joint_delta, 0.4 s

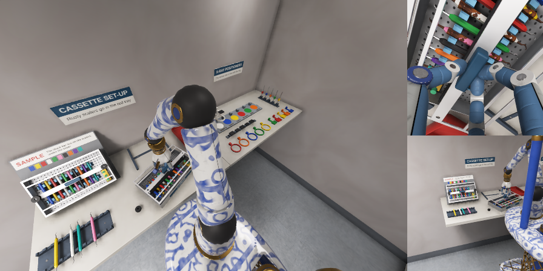R joints 22 22 27 121 -15 39 -3, 442 5 90, 1 0 -100, 95 30 1, 11, tips 0 -20 147, 7 7 143, -7 7 143. Torso joints 556. Base. Camera 3 99 733, 55 -45 -71, -64 -77 0

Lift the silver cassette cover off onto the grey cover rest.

R486532490444500529516489t500513494i494493496m506493496 B500500500
